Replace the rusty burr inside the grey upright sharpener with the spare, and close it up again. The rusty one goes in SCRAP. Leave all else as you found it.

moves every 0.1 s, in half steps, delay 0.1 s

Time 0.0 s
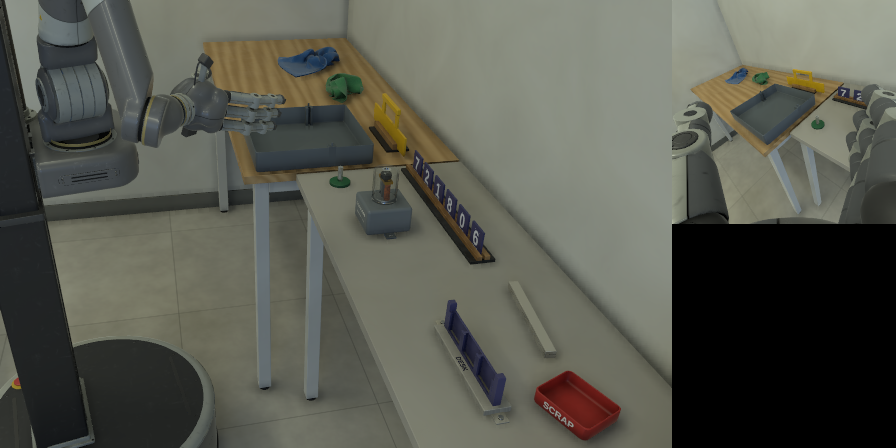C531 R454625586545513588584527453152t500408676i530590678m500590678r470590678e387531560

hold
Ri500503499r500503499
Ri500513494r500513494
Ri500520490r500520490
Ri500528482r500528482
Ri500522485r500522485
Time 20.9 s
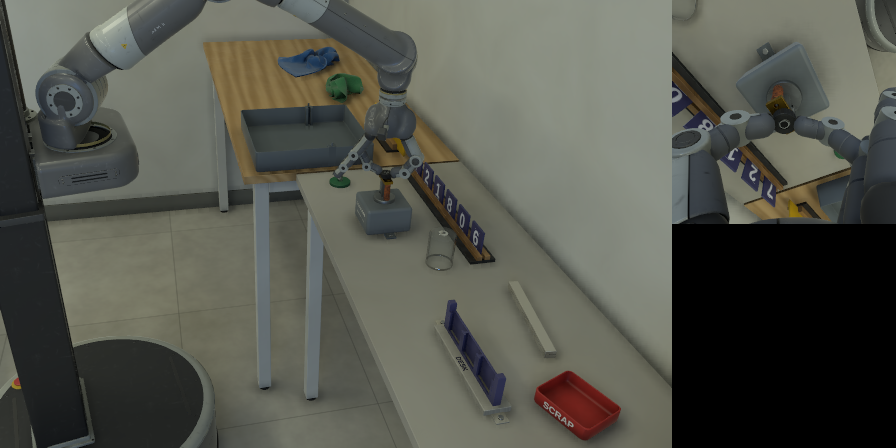C531 R535675600500600500405500530018t500479658i530606671m500520659r470606671e446565587

R498502499500504500500t500499500m500500501e504502486
R498502499500512500500t500498500i500502499m500501500r500502499e503502488
R499502502500522500500t500497500m500503500
R500502500500550500500t500496500i500499501m500504500r500499501
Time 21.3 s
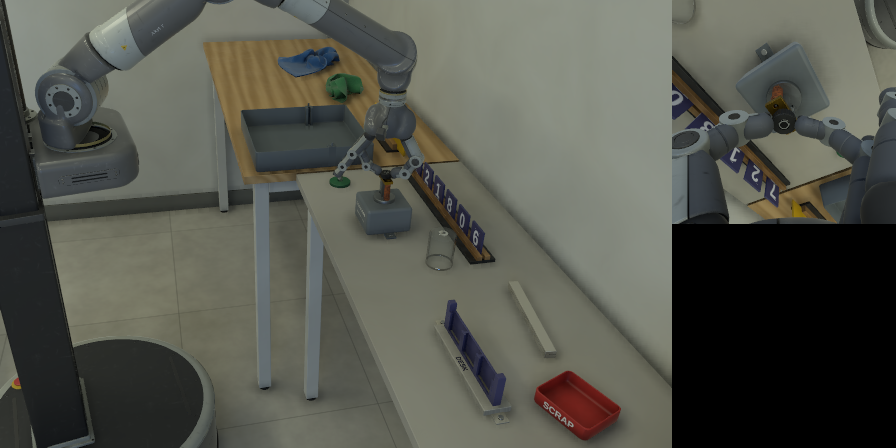C531 R535675600500600500406500534021t500477658i530606671m500522660r470606671e446565585

R500500500500582500500i500499500r500499500
R500498500500600500500t500497500
R500498500500604500500i500501499r500501499
R500500500500604500500i500511492r500511492
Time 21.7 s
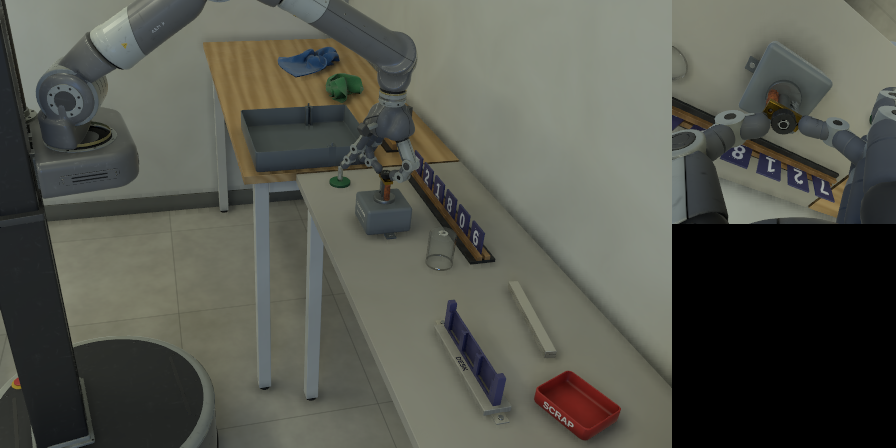C531 R535675600500600500438500579028t500473658i530603673m500525660r470603673e446565589

R500500500500604500500i500519486r500519486
R500500500500604500500i500518487r500518487
R500500500500604500500i500512491r500512491
R500500500500604500500
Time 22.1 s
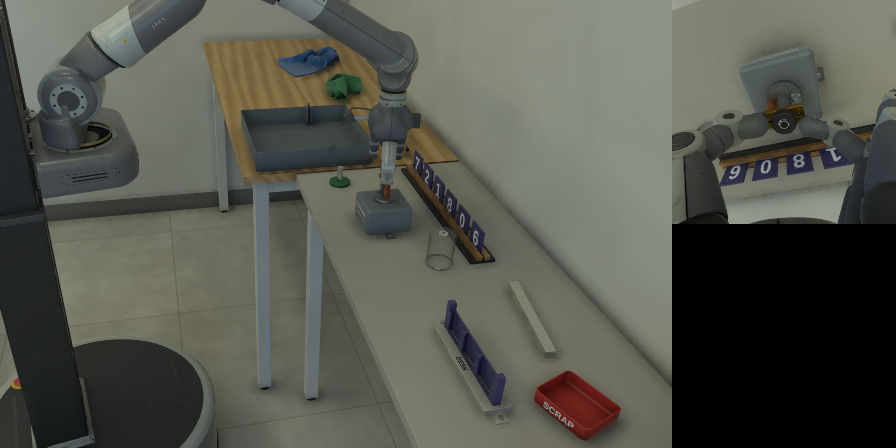C531 R535675600500600500514500599030t500472658i530612667m500525660r470612667e445565595

R500500500500604500500i500505496m500501500r500505496
R498500499500604500500
R500500500500604500500i500505496r500505496
R500500500500604500500i500505496r500505496e498510538
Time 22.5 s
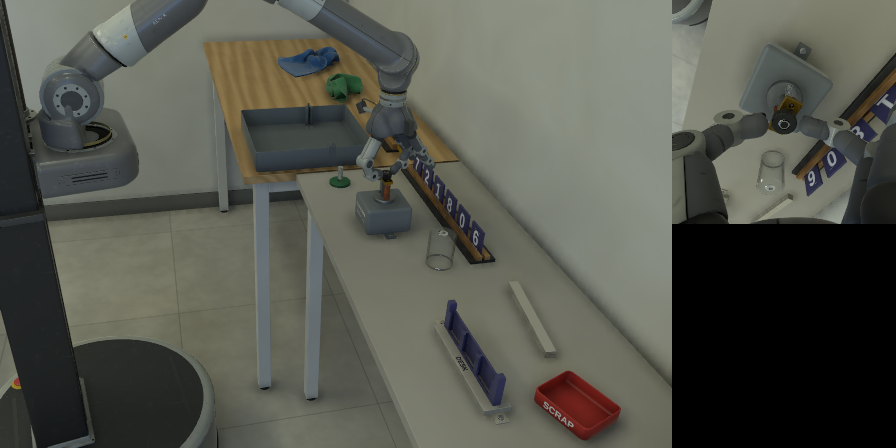C531 R535676600500600500581500558030t500472658i530618663m500526660r470618663e445566602

R500500500500604500500i500505496r500505495
R499500502500604500500r500504496
R498500499500602500500r500504496
R498502499500602500500
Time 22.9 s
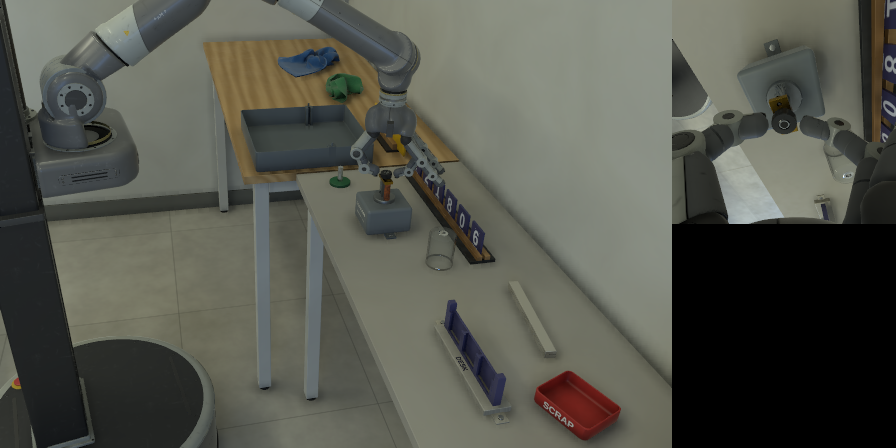C531 R535675600500600500598500481031t500472658i530623658m500526660r470621660e444569609

R500500500500604500500
R502500501500604500500
R500500500500604500500e499526539
R500500500500602500500
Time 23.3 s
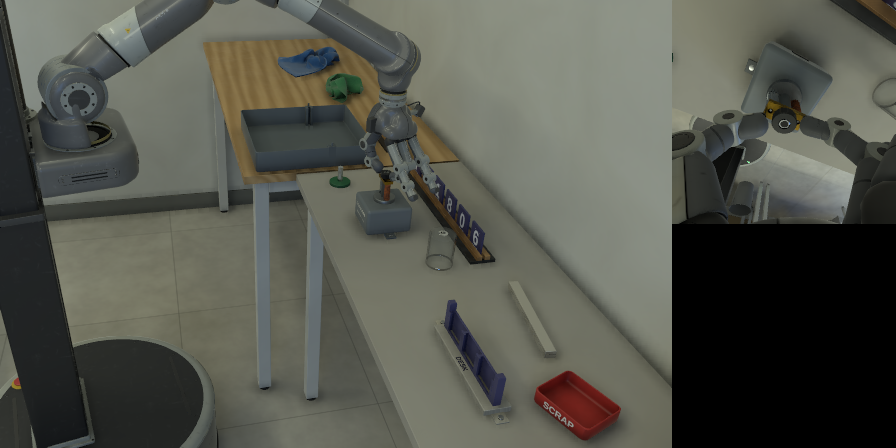C531 R535676600500600500554500416031t500472658i530625657m500526660r470621660e444573616

R500500500500604500500
R500500500500604500500
R500502500500604500500
R500502500500602500500r500505496
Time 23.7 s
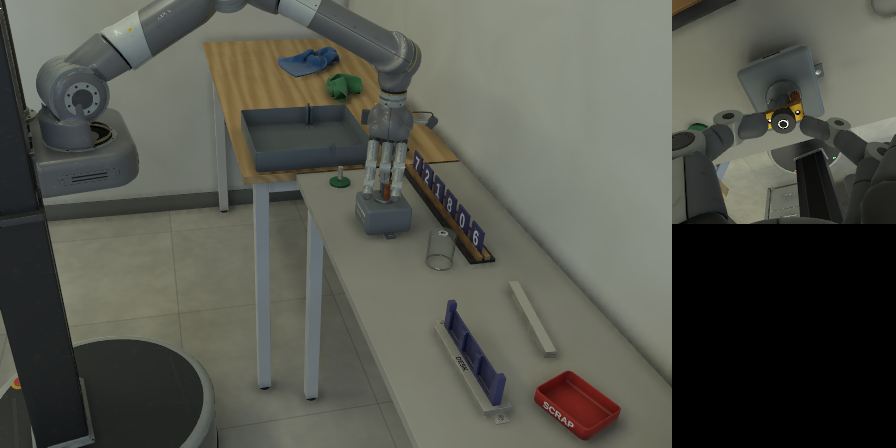C531 R535675600500600500477500403031t500472658i530625657m500526660r470621660e443579624

R500500500499604502500
R500500500499604502500
R500502500500602500500r500501499e500540531
R498502499500602500500
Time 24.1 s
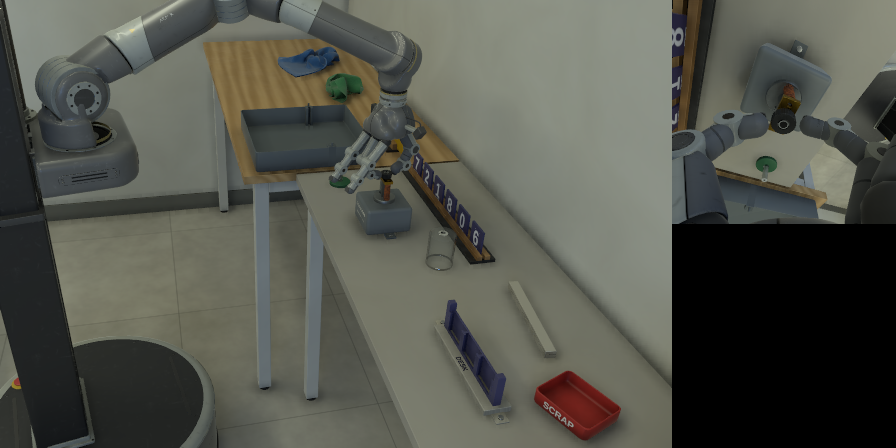C531 R535675600500600500414500449031t500472658i530625657m500526660r470625657e444586630

R499500497500600500500e502546527
R501500498500600500500
R500502500499602502500e504552521
R500500500499596502500
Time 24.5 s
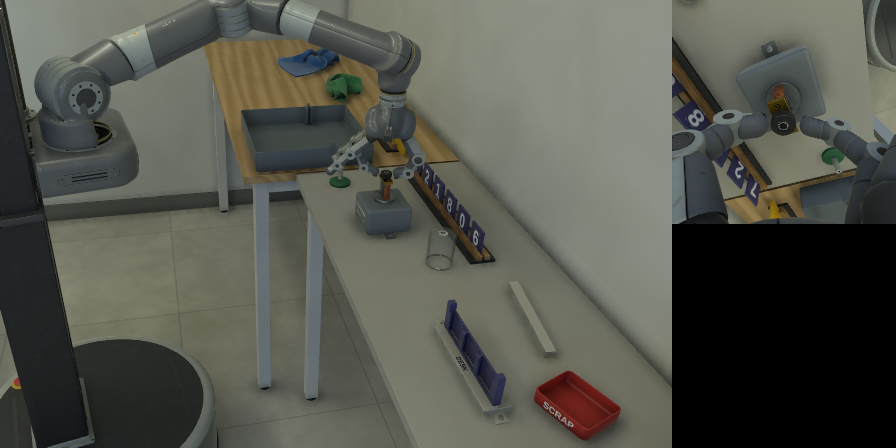C531 R535676600500600500403500525031t500472658i530625657m500526660r470625656e444596637

R500500500500588500500
R500500500500576500500e504548512
R500500500500544500500
hold
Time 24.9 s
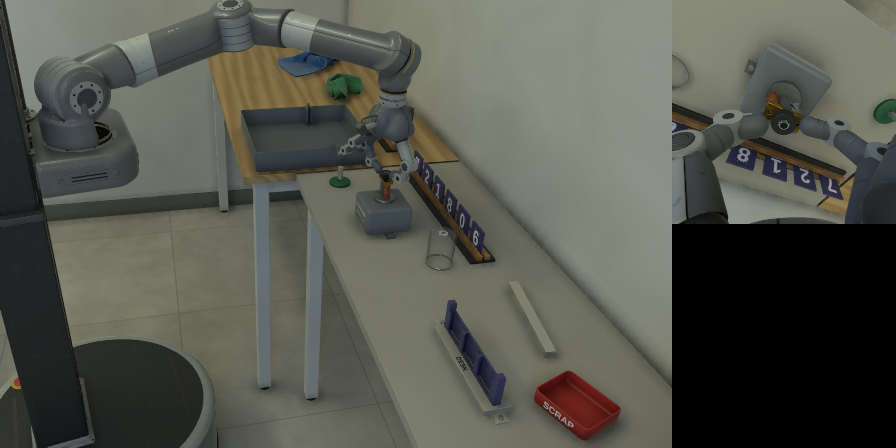C531 R535675600500600500441500581031t500472658i530625657m500526660r470625656e445606640

hold
hold
Rt500505500m500495500
R500500500500500500500
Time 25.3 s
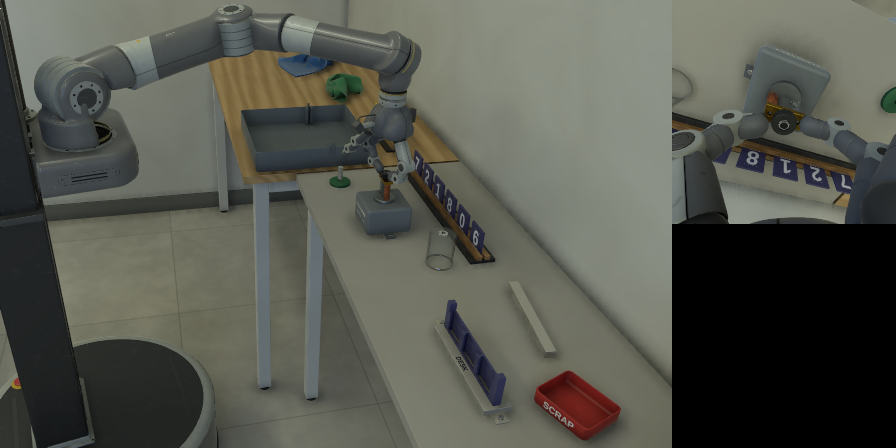C531 R535676600500600500446500584031t500472658i530625657m500526660r470625656e445608640

Rm500495500
Rt500503500m500495500
Rt500499500i500499500m500497499r500499501
Rt500502498i500496504m500493496r500495504
Rt500505497i500493506m500490494r500493506
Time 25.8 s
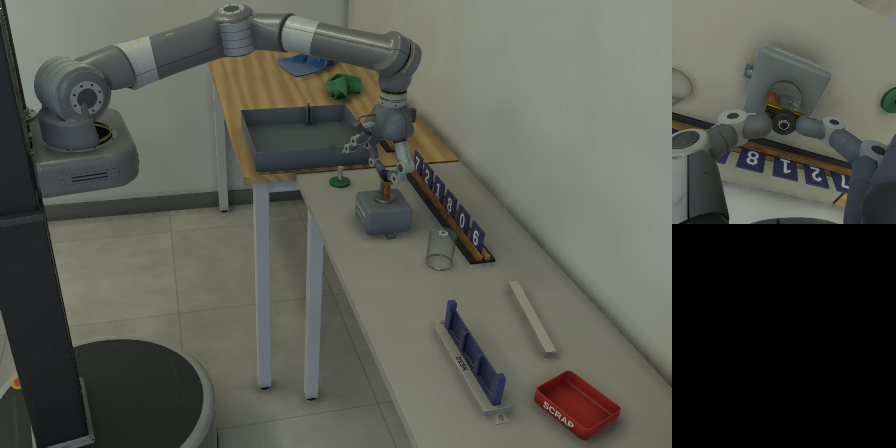C531 R535676600500600500446500584022t500476658i530624657m500522661r470625657e445607640

Ri500492506m500490495r500493506
R501500498500490500500t500506497i500492506m500489495r500492506
R501500498500450500500i500492506r500492506
R501498498500412500500t500506498i500492505r500492506
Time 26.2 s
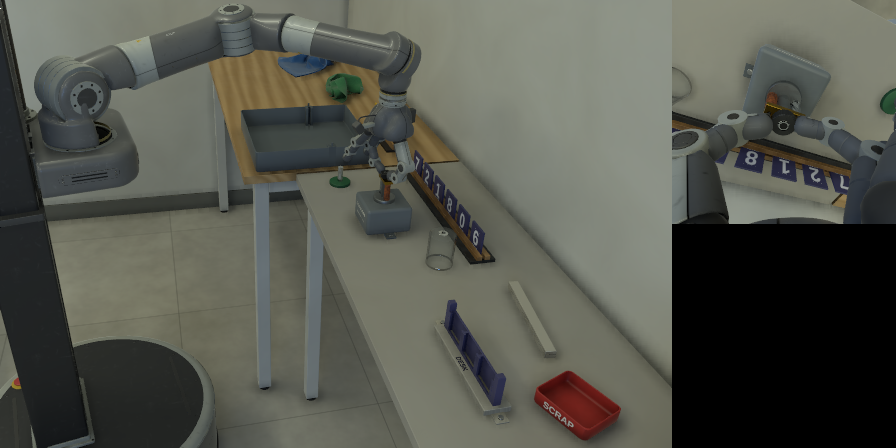C531 R535676600500600500443500582021t500477657i530616664m500520659r470617663e445607640

R498498499500396500500i500492505r500492505
R500500500500394500500i500492505r500492505e497458486
R500500500500394500500i500492505r500492505
R500498500500394500500i500492505r500492505
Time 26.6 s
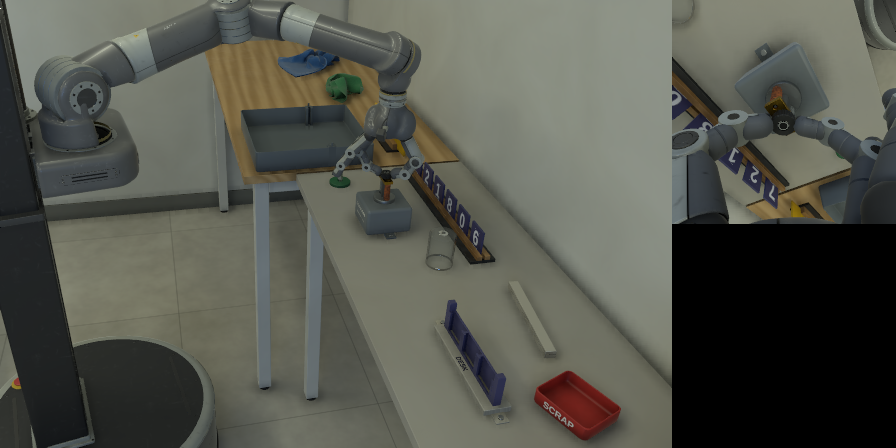C531 R535676600500600500403500522020t500477657i530607670m500520659r470607670e444598638

R500498500500394500500i500492504m500489496
R500500500500394500500
R500500500500394500500e499466476
R500500500500394500500i500497501
